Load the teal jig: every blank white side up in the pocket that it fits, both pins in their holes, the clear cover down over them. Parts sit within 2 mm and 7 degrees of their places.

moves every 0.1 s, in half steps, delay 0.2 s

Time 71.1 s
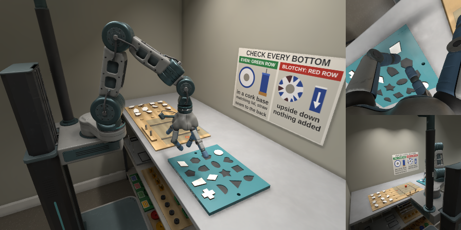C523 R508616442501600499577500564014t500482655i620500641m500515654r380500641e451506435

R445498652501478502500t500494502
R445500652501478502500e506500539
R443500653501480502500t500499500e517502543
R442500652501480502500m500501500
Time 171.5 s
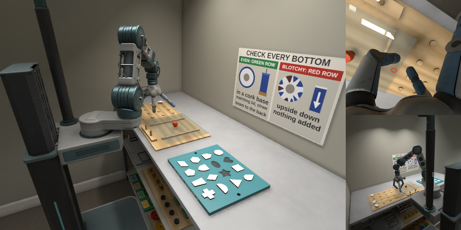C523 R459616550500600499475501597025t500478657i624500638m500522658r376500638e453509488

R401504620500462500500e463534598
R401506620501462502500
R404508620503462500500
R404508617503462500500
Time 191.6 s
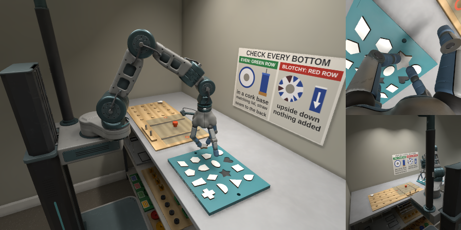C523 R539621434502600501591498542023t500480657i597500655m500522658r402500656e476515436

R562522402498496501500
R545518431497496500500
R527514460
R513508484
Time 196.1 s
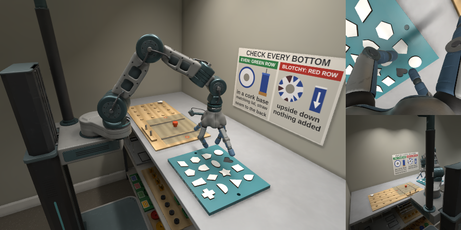C523 R537617453500600500586500551041t500470658i624500638m500530658r376500638e476514443

R446494643501492502500
R446494643501492502500e483494559
R446496643500492500500e488500561
R446498643500492500500
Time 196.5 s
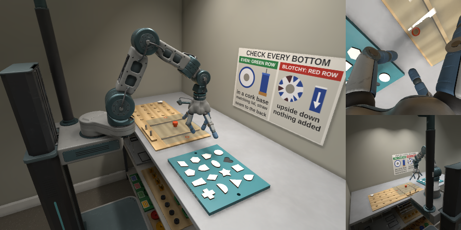C523 R525616484500600500583500556041t500470658i624500638m500530658r376500638e471511457

R446498643501492502500
R444498645501492502500
R446500643500492500500
R446500643500492500500
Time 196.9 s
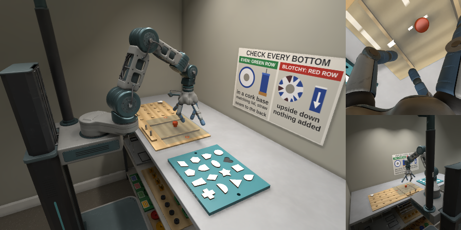C523 R513615514500600500580500560041t500470658i624500638m500530658r376500638e469512472

R447500645503492500500
R446500643503492500500
R446502643500492500500
R446504643500492500500
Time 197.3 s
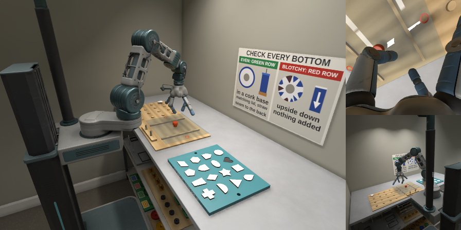C523 R503616541500600500577500564041t500470658i624500638m500530658r376500638e468515492

R446504643502492499500e486540598
R446504643502492499500
R446504643503492500500
R445506646503492500500
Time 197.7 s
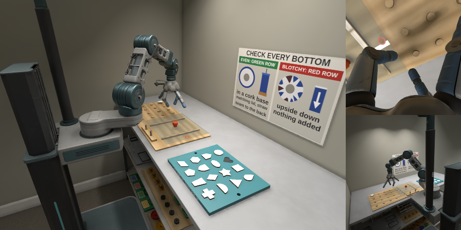C523 R491616571500600499573501568041t500470658i624500638m500530658r376500638e465523514

R446506643502492499500
R446508638502494499500
R449510635502494499500
R457510616502494499500
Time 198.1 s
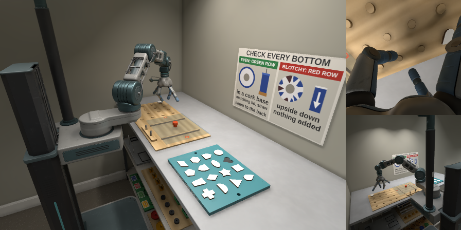C523 R479617601499600499569501572041t500470658i624500638m500530658r376500638e458536538

R465508594502494499500
R479506560504496499500
R489504534
R498500514
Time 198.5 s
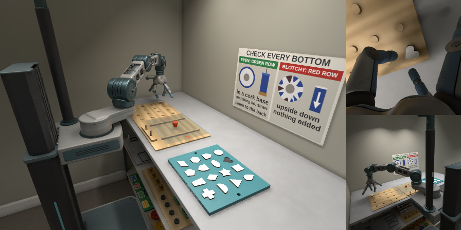C523 R470619624499600499566501575041t500470658i624500638m500530658r376500638e450553556

hold
hold
hold
hold
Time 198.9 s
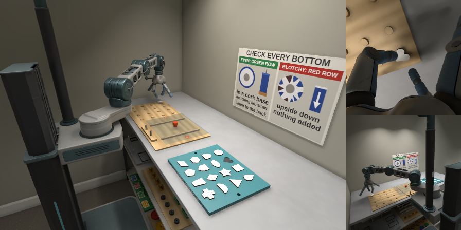C523 R469620627500600501566500575041t500470658i624500638m500530658r376500638e449555557

hold
R499516498
R499532498499498498500
R500542497
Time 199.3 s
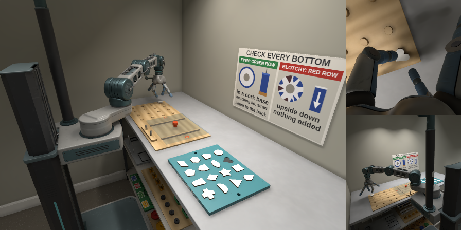C523 R470622626500600501566500575041t500470658i624500638m500530658r376500638e449555557

R497540500
R500530500
R500520500
R500510500
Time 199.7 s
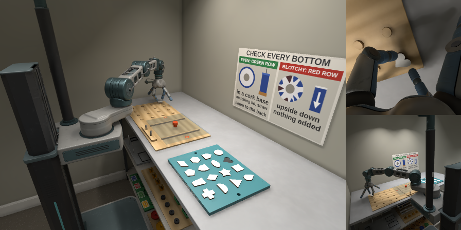C523 R469629626500600500566500576041t500470658i624500638m500530658r376500638e449557557

R500504500
hold
Rt500505500m500494500
hold
Rt500505500m500494500
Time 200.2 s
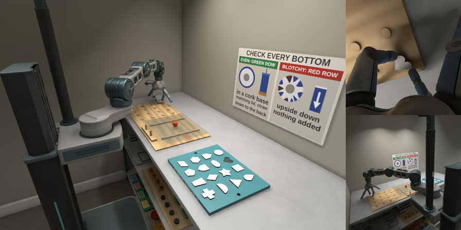C523 R469630626501600500566500576039t500471658i624500638m500529658r376500638e449558557

Rt500505500m500494500
Rt500505500m500494500
Rt500505500m500494500
Rm500497500
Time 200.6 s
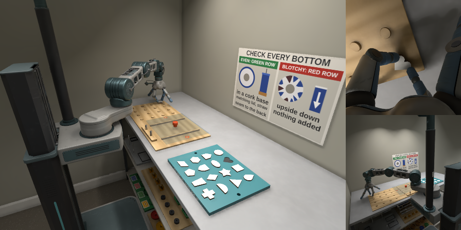C523 R469630626501600500565499576025t500478658i624500638m500522658r376500638e449558557

Rt500504498i499500501m500493497r501500501
Rt500508495i496500503m500487493r505500505
R502502499t500511494i493500506m500483490r507500506
R502500499i493500506m500483491
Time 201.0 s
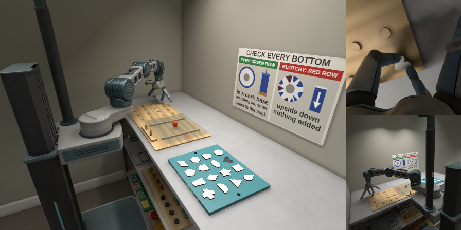C523 R469630626501600500565499576024t500478658i624500638m500522659r376500638e449558557

R502486499i493500505r507500505
R500472500i493500505r507500505
R500464500i493500505r507500505
R500466500i493500505r507500505
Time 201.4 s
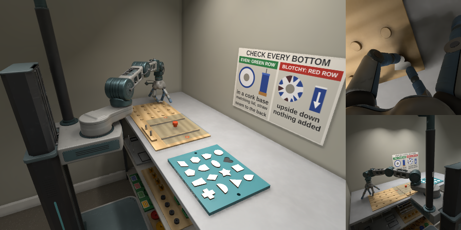C523 R470628626500600500566500576024t500478657i615500645m500522658r384500645e449557557

R500478500i493500505r507500505
Ri493500504r507500504
Ri493500504r507500504
hold
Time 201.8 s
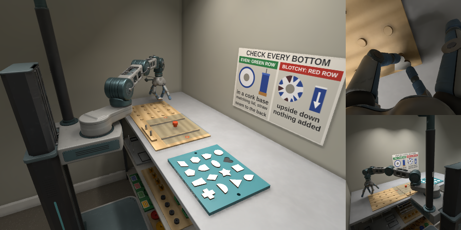C523 R470623626501600500565499576024t500478657i607500651m500522658r393500651e448555557

Ri495500503r506500503
hold
hold
R499500498
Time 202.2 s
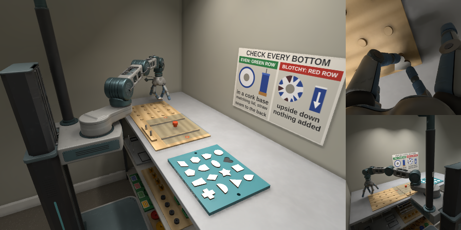C523 R469623626501600500565500576024t500478657i601500655m500522658r399500654e448555557

hold
hold
hold
R502490496500504500500
